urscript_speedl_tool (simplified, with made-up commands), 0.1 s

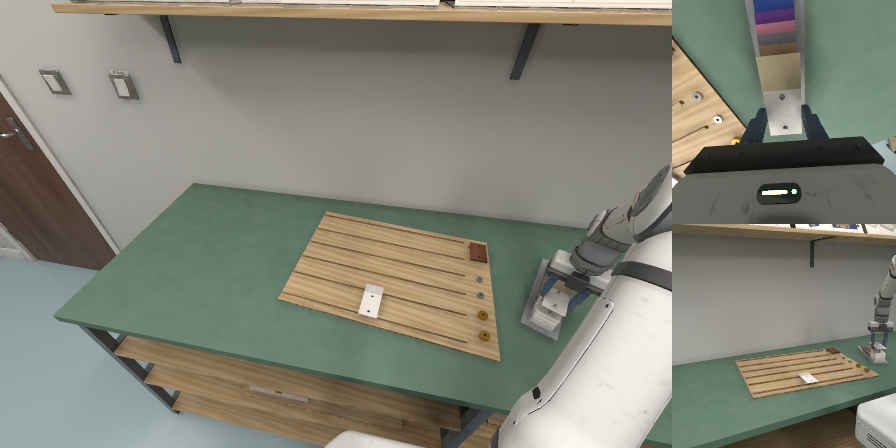R 552 605 428, 0 100 0, 77 0 -63, 49. Base. Camera 698, 0 65 76, 100 0 0

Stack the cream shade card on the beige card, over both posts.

speedl(in_tool([0.001, 0.000, 0.023, 0.00, 0.00, 0.00]), a=5)
rq_move(168)
set_base([0.000, 0.000, 0.00])
